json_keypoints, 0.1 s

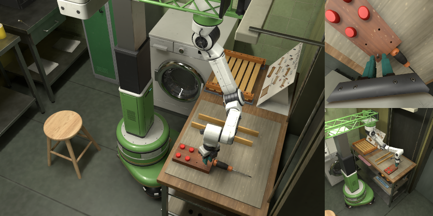R 508 -374 944, 0 1 -100, 58 81 1, 20. Base. Camera 673 -1288 2311, -28 62 -73, 91 40 -1
{"arm": {"points": [508.1, -375.7, 1063.9, 496.2, -390.4, 943.8, 519.3, -358.1, 944.1]}, "base": [0.0, 0.0, 0.000]}

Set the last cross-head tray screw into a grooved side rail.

{"arm": {"points": [509.8, -378.7, 1058.7, 498.2, -395.0, 938.7, 521.4, -362.7, 938.7]}, "base": [0.0, -0.1, 0.000]}
